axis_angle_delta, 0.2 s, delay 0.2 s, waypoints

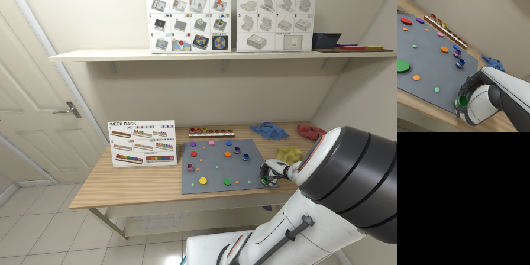R 412 -275 46, 1 0 -100, 99 -12 1, 28, tips 21 42 176, 34 91 178, 9 92 178, -14 57 86, -30 57 78. Base. Camera 26 148 736, 77 -7 -63, -9 -100 0

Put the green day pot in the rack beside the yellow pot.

position: 1.3 0.6 2.8; rotation: -0.15 0.99 -0.06 0.4; gripper: 1.3; thumb: 0.1 1.1 -0.3; index: -0.1 -0.6 -0.2; middle: 0.0 -0.6 -0.2; ring: 0.0 0.1 -0.5; little: 0.0 0.2 -0.5
base: 0.0 0.0 0.0
